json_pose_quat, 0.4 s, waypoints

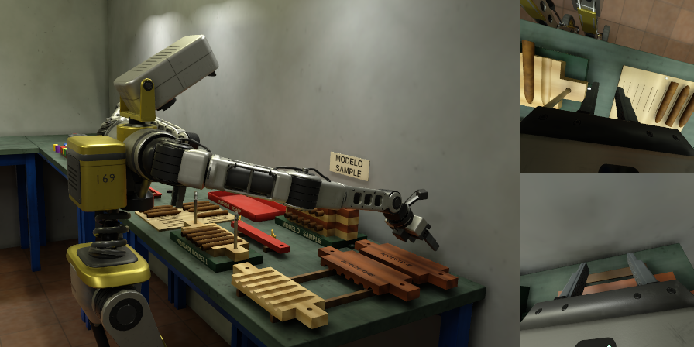R 744 -369 938, 76 0 -65, 0 -100 0, 70. L 249 234 961, -19 -1 -98, 0 100 -1, 30. Base. Camera -403 -1316 1400, 52 83 -19, 85 -53 3
{"right": {"position": [0.744, -0.369, 0.938], "rotation": [0.001, -0.908, -0.002, -0.418], "gripper": 0.070}, "left": {"position": [0.249, 0.234, 0.961], "rotation": [0.096, 0.001, -0.995, 0.005], "gripper": 0.030}, "base": [0.000, 0.000, 0.000]}

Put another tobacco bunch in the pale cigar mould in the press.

{"left": {"position": [0.229, 0.392, 0.926], "rotation": [0.095, 0.001, -0.995, -0.001]}}
